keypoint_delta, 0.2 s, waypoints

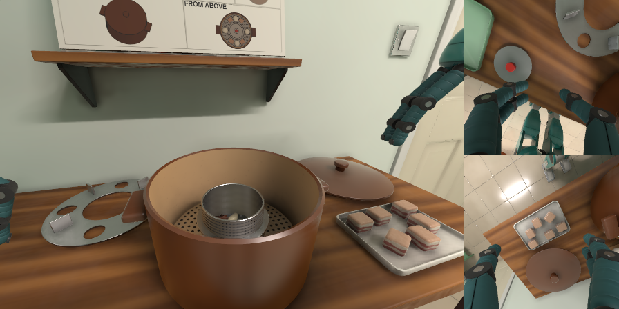R 318 75 256, 0 100 0, -98 0 20, 126, tips 0 -75 146, 12 74 147, -12 74 147. L -287 154 131, 1 100 1, 78 -1 62, 48, tips 0 37 146, 12 -28 147, -12 -28 147. Base. Head -14 22. Camera 275, 0 37 93, 100 0 0

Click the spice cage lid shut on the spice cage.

R500500500500500499500500499i500500500m500500500 L453519482486500491512499508t500493499i500505499m500505499 B500500500 E501500
